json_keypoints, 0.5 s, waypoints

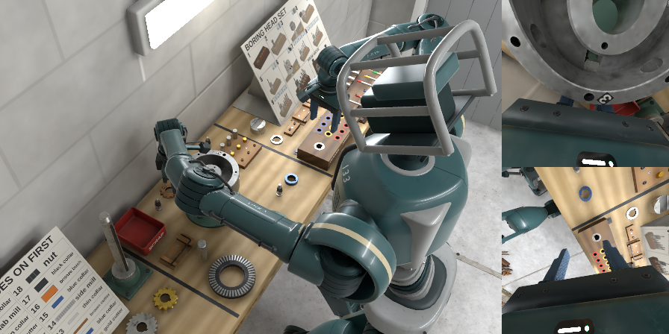R 310 -269 199, 0 0 -100, 97 -23 0, 63. L 587 60 89, 1 1 -100, -50 86 0, 30. Base. Camera -70 725 1219, 35 -55 -76, -85 -53 0
{"right": {"points": [309.9, -269.3, 319.3, 269.8, -259.2, 199.3, 350.4, -278.4, 199.4]}, "left": {"points": [585.3, 59.1, 209.2, 573.9, 81.4, 89.2, 599.1, 38.4, 89.2]}, "base": [0.0, 0.0, 0.000]}

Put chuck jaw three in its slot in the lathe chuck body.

{"right": {"points": [309.7, -269.6, 319.4, 269.8, -259.4, 199.4, 350.3, -278.6, 199.5]}, "left": {"points": [612.4, 74.8, 211.8, 589.3, 89.8, 92.4, 614.5, 46.8, 92.5]}, "base": [-0.2, -0.1, 0.000]}
